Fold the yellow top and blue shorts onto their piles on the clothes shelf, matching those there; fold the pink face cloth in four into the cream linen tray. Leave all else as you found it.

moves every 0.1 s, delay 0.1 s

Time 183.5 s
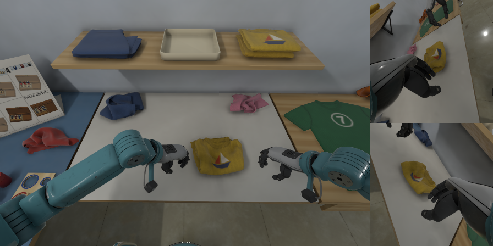C550 R571634312500600500450500586035t515522624i521572625m504572625e627574235 L493634315500600500417500444030t515475624i521431625m504430625e411600266 E500550

R507504510500490500500 L498504516500505500500
R509505513499488500500 L498505520500506500500
R510506516499486500500 L498507523500507500500
R509507518500485501500 L499508524500508499500
R508508519500484501500 L499508524500508499500
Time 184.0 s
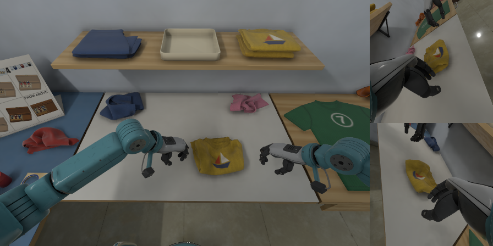C550 R575637317500600499434501575035t515522624i521572625m504572625e627573241 L492637324500600500412500452030t515475624i521431625m504430625e412597272 E500550

R507508519500484500500 L500508523500507500500
R505508520500484500500 L500509523500507500500
R503509520500485500500 L500509523500508500500
R501509521501485500500 L500509523500508500500
R500509522501484499500 L501510522500508500500
